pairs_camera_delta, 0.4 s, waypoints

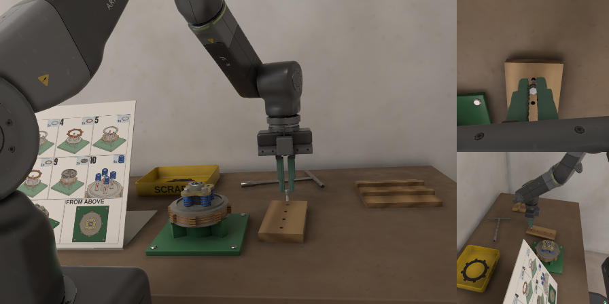R 126 73 801, 8 97 21, 99 -5 -16, 9. Base. Camera 1128, -8 -97 -21

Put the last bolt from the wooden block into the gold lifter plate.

position x=-109 y=-61 z=-57 rotation rx=+0.2 ry=-0.2 rz=+0.5 grip=-8 | base forward=+0 left=+0 turn_left=+0.0
